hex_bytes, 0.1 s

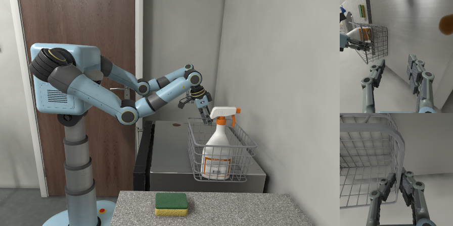R 197 331 948, 41 91 11, -9 -8 99, 5. L 136 287 1229, 3 64 -77, -2 77 64, 47. Camera 1340, 1 30 96, 100 -4 0

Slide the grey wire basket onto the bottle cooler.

805839806800800800FFF8008008008008008008D8
